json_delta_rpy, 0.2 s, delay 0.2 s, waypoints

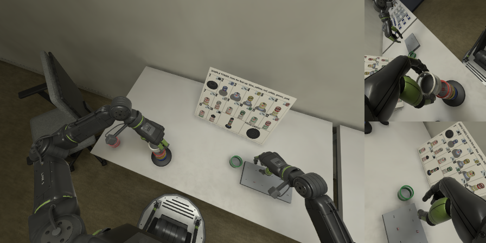R 464 -275 150, 0 1 -100, 74 67 0, 11, tips 15 28 124, 15 65 125, 7 44 74, -10 40 66, -22 40 59. L 383 172 218, 0 0 -100, 9 100 0, 50, tips 15 -15 124, 25 -79 125, 6 -80 125, -10 -43 56, -22 -42 51. Base. Camera 224 -10 877, 41 15 -90, 35 -94 0

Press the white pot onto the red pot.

{"right": {"position": {"x": -0.4, "y": 0.7, "z": 0.4}, "grip": 0.12, "thumb": {"thumb_x": -0.1, "thumb_y": -0.1, "thumb_z": 0.0}, "index": {"index_x": -0.4, "index_y": -0.4, "index_z": 0.7}, "middle": {"middle_x": 0.0, "middle_y": 0.1, "middle_z": 0.2}, "ring": {"ring_x": 0.0, "ring_y": 0.0, "ring_z": 0.1}, "little": {"little_x": 0.2, "little_y": -0.1, "little_z": -0.7}}, "left": {"position": {"x": 1.2, "y": -0.1, "z": -37.2}, "grip": 0.37, "thumb": {"thumb_x": 2.0, "thumb_y": -30.1, "thumb_z": -7.1}, "index": {"index_x": -2.1, "index_y": 14.9, "index_z": -2.0}, "middle": {"middle_x": 0.0, "middle_y": 14.0, "middle_z": -3.2}, "ring": {"ring_x": -0.1, "ring_y": -0.2, "ring_z": -0.2}, "little": {"little_x": 0.3, "little_y": 0.0, "little_z": 0.0}}, "base": {"forward": -0.4, "left": -0.4, "turn_left": 0.0}}
